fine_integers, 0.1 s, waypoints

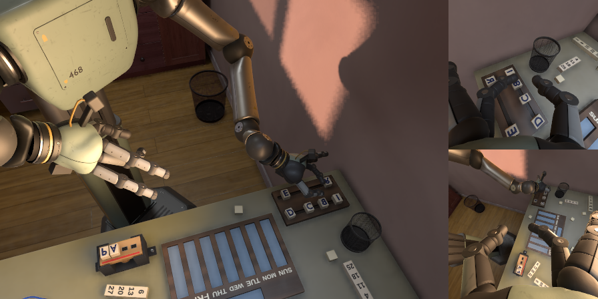R 393 -124 511, 18 73 -66, 97 -24 0, 36, tips 0 -38 145, 23 103 128, 0 16 147, -23 103 128. L 680 254 150, 78 32 -53, 38 -92 1, 23, tips 0 24 143, 23 -103 128, 0 -17 146, -23 -103 128. Base. Camera 743 -308 974, -36 48 -80, 80 60 0
39271,-12390,51075,-19500,-15238,-8804,3622,0,-3761,14485,2303,10333,12832,0,1631,14714,-2303,10332,12832,68009,25435,15043,-25500,-5098,-14133,2325,0,2441,14335,2303,-10303,12829,0,-1654,14622,-2303,-10303,12830,0,0,0

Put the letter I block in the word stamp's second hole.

39270,-12349,51080,-19502,-15247,-8813,3599,0,-3784,14564,2303,10304,12849,0,1749,14793,-2303,10304,12849,68482,26255,14760,-25044,-5855,-13807,2318,0,2463,14371,2303,-10326,12809,0,-1704,14536,-2303,-10326,12809,30,27,6
